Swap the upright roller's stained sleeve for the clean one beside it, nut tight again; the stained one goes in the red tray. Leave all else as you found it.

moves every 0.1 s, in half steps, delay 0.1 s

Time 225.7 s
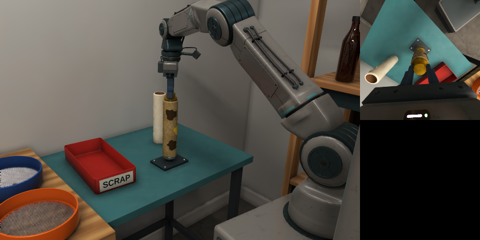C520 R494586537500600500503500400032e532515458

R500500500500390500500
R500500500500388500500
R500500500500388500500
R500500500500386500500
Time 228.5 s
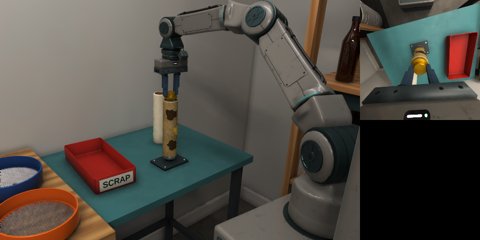C520 R494585538500600500419500442032e556518476

hold
R498498499500500500500
hold
R498490499
R498480496500502500500
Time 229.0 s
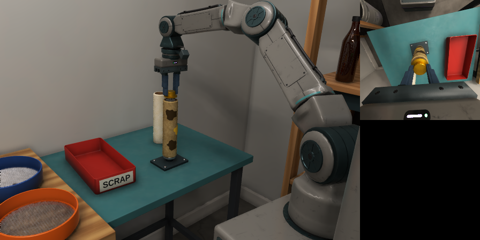C520 R494584538500600500419500441032e556518476

R495466488500508500500
R493462477500518500500
R482478448500542500500
R473504421500566500500
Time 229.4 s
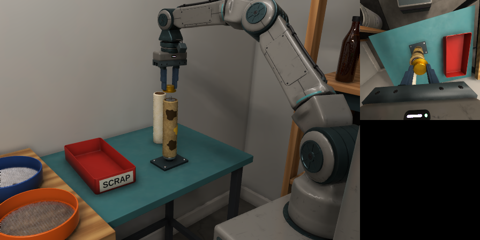C520 R493578535500600500414500448032e556515474

R475536417498582499500
R483562434498586499500
R492588451498586499500
R496600460500586500500
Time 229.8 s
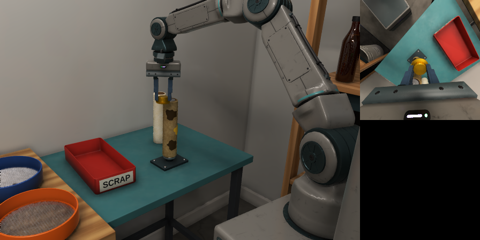C520 R488587520500600500400500503032e554508465

R499604462500588500500
R500604465500588500500
R500604465500588500500
R500606465500586500500
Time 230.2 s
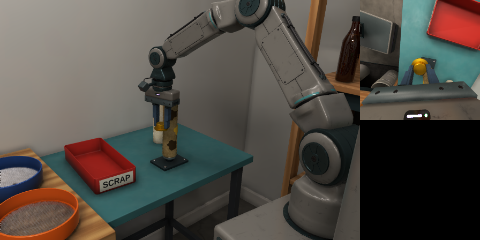C520 R488608512500600500420500560032e549508463

R501606463500586500500
R498604464500588500500
R498602464500586500500
R499600467500580500500
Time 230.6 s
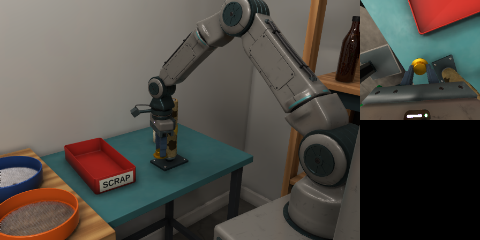C520 R487633504500600500477500597032e537514462

R502588478500558500500
R501572487500532500500
R500550496500514500500
R501534498
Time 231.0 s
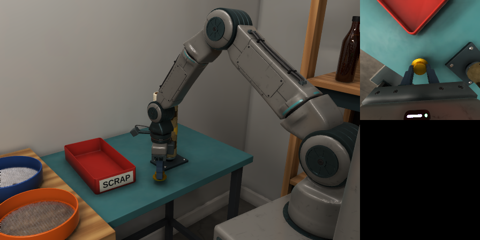C520 R487647500500600500505500600032e531520463

R499518502500500500500
R500510500
R500504500
hold
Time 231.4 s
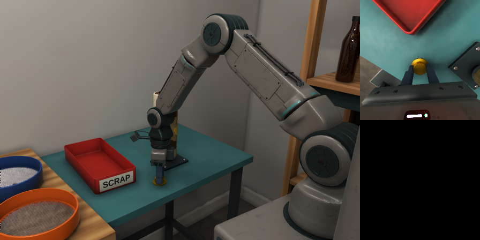C520 R487651500500600500505500600032e529524464

hold
R500502500500500500533
hold
hold
hold
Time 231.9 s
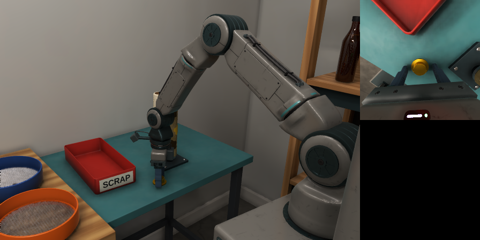C520 R487651500500600500506500600065e529524464

R501492498
R500480500
R502456504503504502500
R506430510509510508503
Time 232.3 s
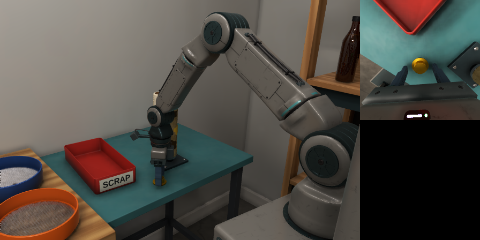C520 R487647500500600501506499600065e530521463

R511410525523524520511
R522402541540542535500
R529400552548554549508
R534398557547556558500
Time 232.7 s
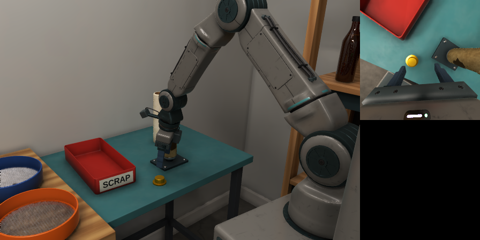C520 R491628508481594527534481592084e539504451

R534398560544554563508
R535396558541552568500
R536402556531548565506
R537414559515542558500
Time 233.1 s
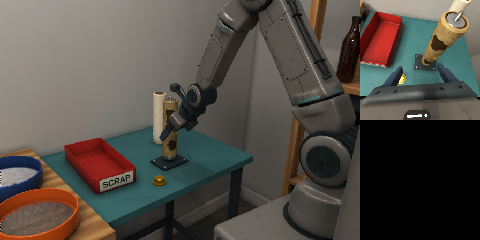C520 R497610518460571558570482570099e547496444

R520444561501530542492
R494482557498514522500
R472508555500504507492
R463520555
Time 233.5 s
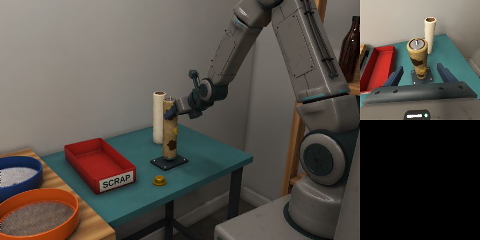C520 R499601531455559567583500555082e555496449

R466518550500500500493
R473516542
R479510532500500500497
R489506519
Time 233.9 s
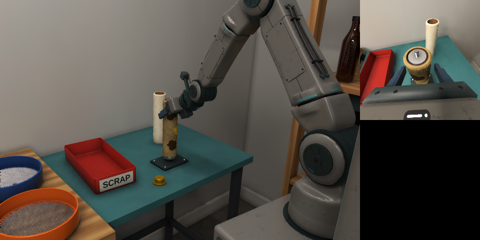C520 R492605540455559567583500555072e550501455

R496502507
hold
R500498500500500500477
hold
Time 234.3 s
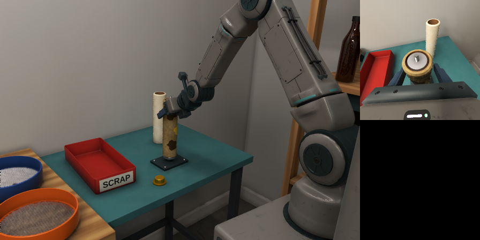C520 R492605541455559567583500555058e550502456

hold
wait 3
R500494500
R500484500
R498460499
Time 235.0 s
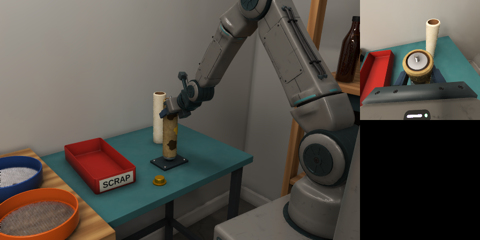C520 R492605541455559567583500555053e550502456

R498436499
R498410499
R498394499
R498384499
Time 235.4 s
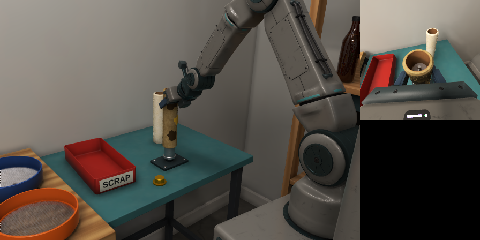C520 R492590541456559567583500555053e555494446

R498384499
R498384499
R499384502
R499384502
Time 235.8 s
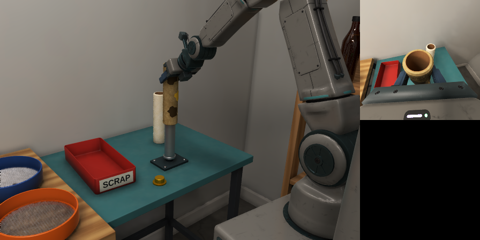C520 R492566541456559567583500555053e561488436

R498386499499498502500
R493394496498494499500
R487406490495488497500
R469436477489474491500
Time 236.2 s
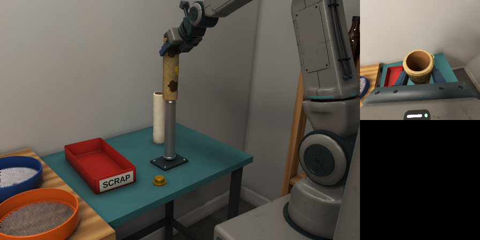C520 R491546540455560566582500557053e564485431

R451464464483458485500
R433500448477442477500
R420526434474428469500
R415546428477418461500
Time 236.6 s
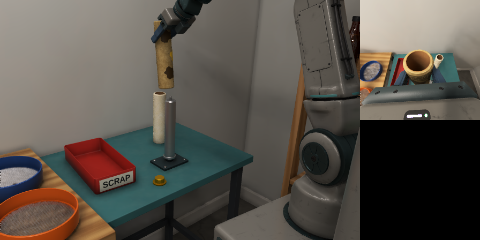C520 R482537533447572545564500576053e566487436

R417554428482414457500
R427562435488412453500
R436570443496412456500
R446578454504410458500
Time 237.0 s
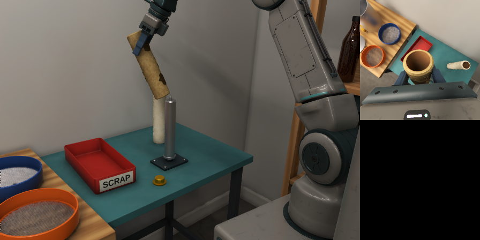C520 R465549518461592501502500600053e548504457

R453584462511410462500
R460592474516410465500
R466600482520408470500
R471606490523408477500
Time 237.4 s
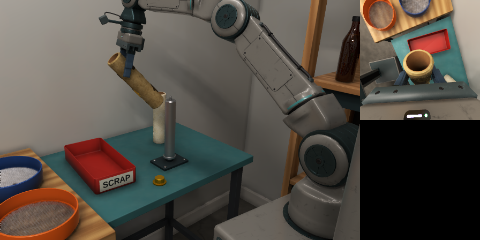C520 R456564511486599492449500586053e533517462

R471608494527406481500
R472608497530406485500
R466608498531406491500
R464608497533408496500
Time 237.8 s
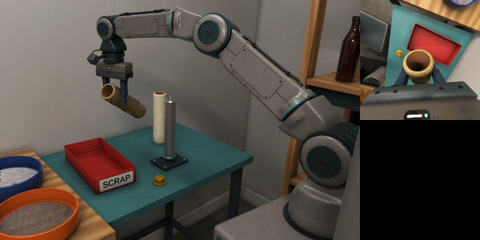C520 R450587510502600507406500535053e524525460

R463606496534408502500
R463602496533410508500
R463592496528416512500
R472570497520436510500
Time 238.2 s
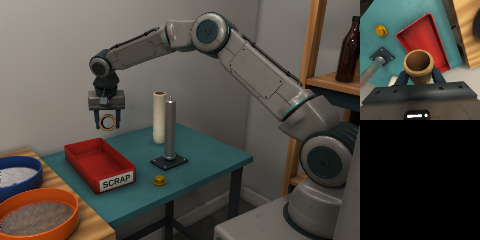C520 R441611509488595530407500463053e523524459

R481544496512458507500
R490520497506480506500
hold
hold
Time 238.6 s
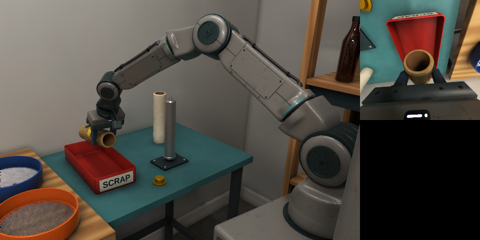C520 R437620509476592532420500440053e524525461

hold
hold
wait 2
R501498503
hold
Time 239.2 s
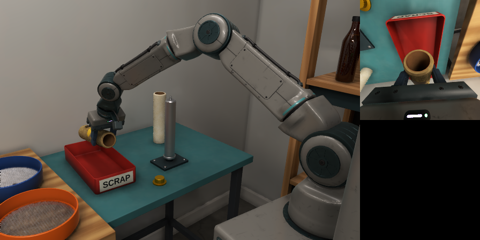C520 R437620509476591533420500440053e524525461

hold
hold
R501510498
R501524498
R500548500
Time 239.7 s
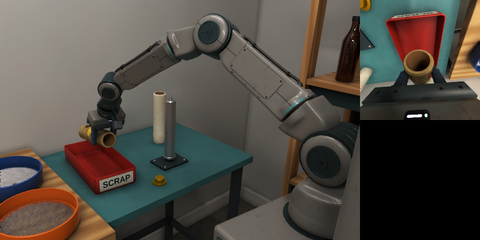C520 R437620509476591533420500441053e524525461

R500566500
R500578500
R501578498
R505572496
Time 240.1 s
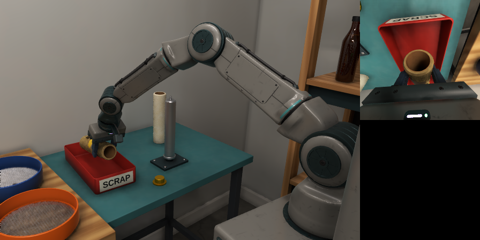C520 R437635509476592532420500441053e519533462

R508564491
R506552490
R505542491
R503526495
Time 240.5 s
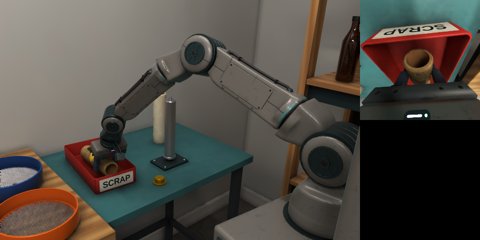C520 R438646507476591533420500440053e517537462

R504516498
hold
R501504498498500499520
hold
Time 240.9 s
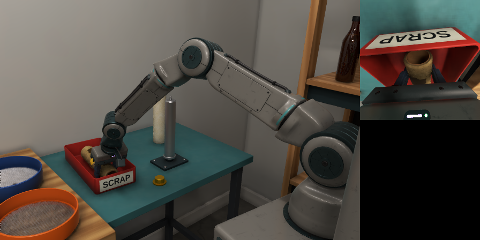C520 R439649507475591533420500440053e515539462

hold
hold
hold
hold
R502484501
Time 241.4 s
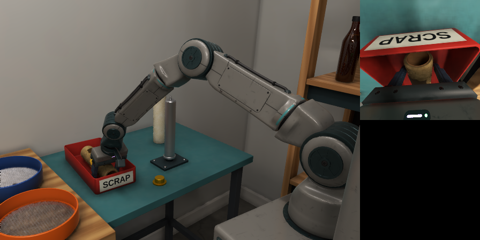C520 R439650507476591532420500440073e515540462

R502466501
R500436500
R502414501500504500500
R513402513495516497500
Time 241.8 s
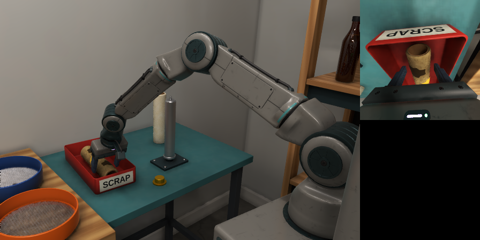C520 R439641507476591532420500441073e518535462

R527410525488534493505
R544426543478558489500
R556438554470578487503
R562444560466588491500
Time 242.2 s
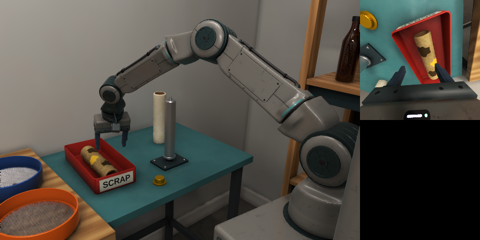C520 R446624513490595528405499467081e523528462

R562446560464590497504
R562446560463592504500
R559444561464592509504
R555444563467590516500
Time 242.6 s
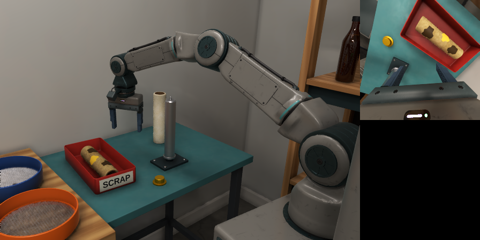C520 R460611527500600501408499539089e527537472

R552442561471590522504
R550440565475592527500
R548440568480592530504
R549440571487590534500
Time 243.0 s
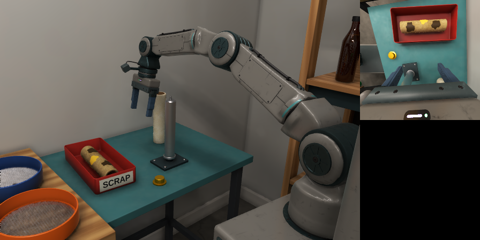C520 R470599540478597490451498587097e540535479

R549444574492590537504
R549456578498588538500
R545474580502584540504
R542502583508576542500
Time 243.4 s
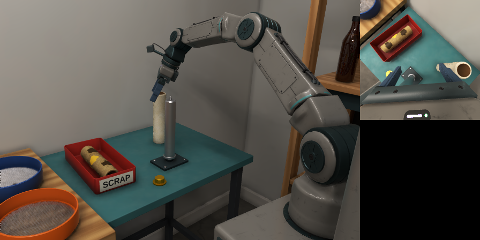C520 R479590554454589506505496600105e553524480

R542524586511570544504
R539546584516562544500
R537554578517554542500
R528546559514540531500
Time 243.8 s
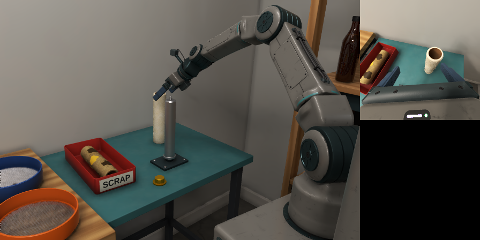C520 R487597573439567542556499583109e570522482

R519530539512526519500
R506514517507512509500
hold
hold
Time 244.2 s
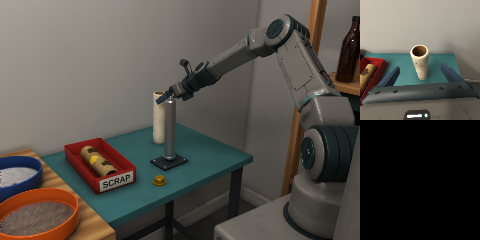C520 R490601578439559553565500576109e575526486

hold
hold
R500500500
R498500499
R498502499
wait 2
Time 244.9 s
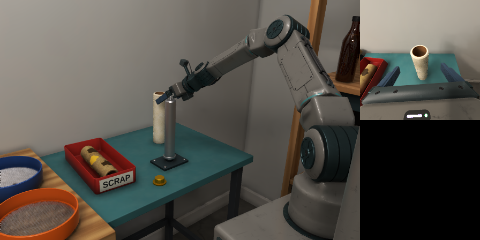C520 R490601578439559552565500576109e575526486

hold
R495504504500500500497
R487512511500500500484
R476524521
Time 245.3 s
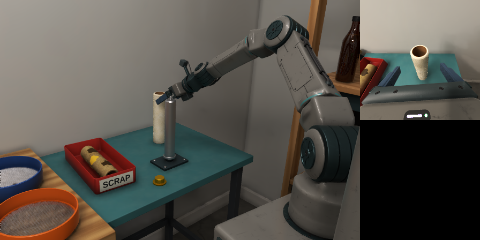C520 R489602578439559552565500576094e575527486

R468530530500500500486
R462536536
R460538537502500501491
R465532531
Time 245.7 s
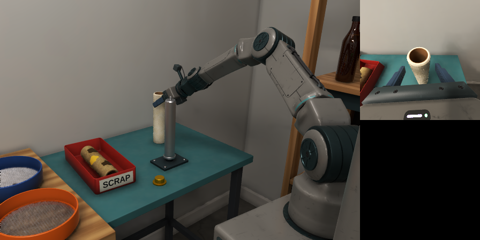C520 R481610585439559552565500576070e565538490

R475522522
R486512512
R493506508
R498502503
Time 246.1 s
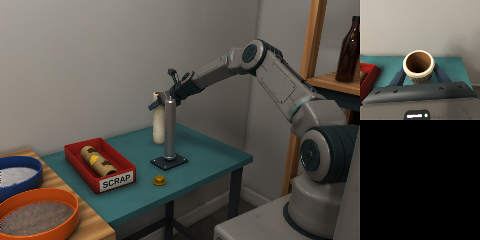C520 R478613589438559553565500576070e561544492

R500500500500500500497
R498500499500500500497
R500500500500500500480
hold
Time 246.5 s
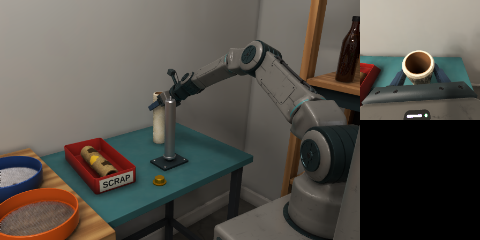C520 R477613589438559553565500576054e560544492

hold
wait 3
R500488500
R501474498
R500446496500502500500
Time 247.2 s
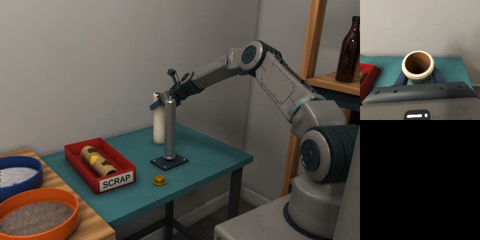C520 R478613589438559553565500576054e560544492

R503426490
R506408478499504502500
R512404465496506502500
R515400455496508502500
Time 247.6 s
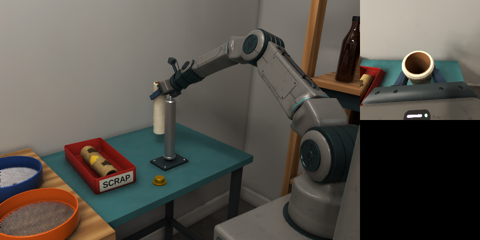C520 R478599587439559553566501575054e560534487

R515400451496508502500
R516402449496508502500
R516402449496510502500
R516400449496510502500
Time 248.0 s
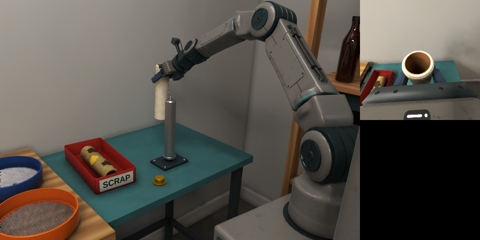C520 R482576576441559556571504570054e562511472

R515400448496508502500
R516404446499510502500
R517408445500512500500
R516410438503514495500
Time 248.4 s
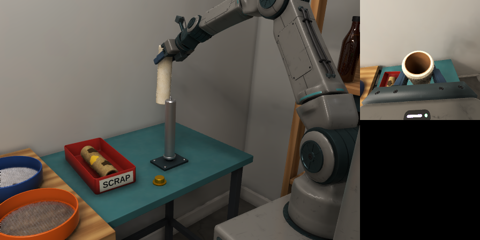C520 R485556565445559559576507565054e562497456

R517418436504516493500
R517438433506514494500
R517462436506512494500
R517490440
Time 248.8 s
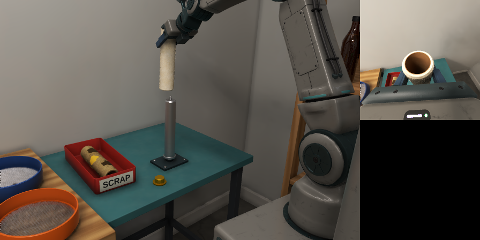C520 R488542553452559565582502558054e560490441

R514508445
R510514459
R506510474
R503506488
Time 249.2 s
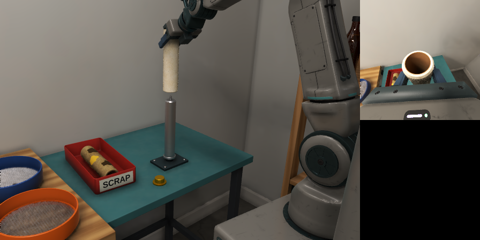C520 R491542542455558568583500555054e562485430

hold
hold
hold
R500504500
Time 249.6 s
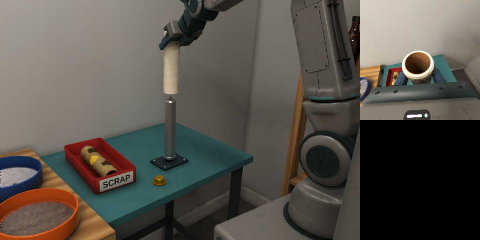C520 R491543541455559567583500555054e563485429

R499508502
R500518504
R500524504
R500526504
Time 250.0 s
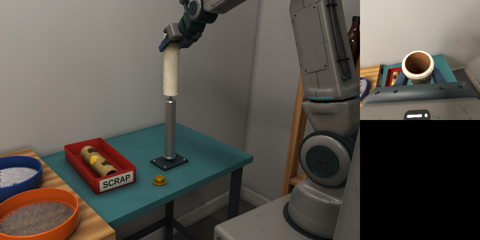C520 R491546541455559567583500555054e562485430

R500524500
R500522500
R502520501
R500514500
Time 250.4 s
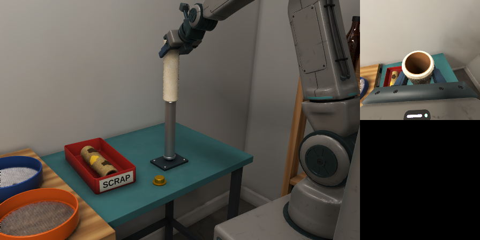C520 R491550541455559567583500555054e562486432

R500508500
hold
hold
hold
hold
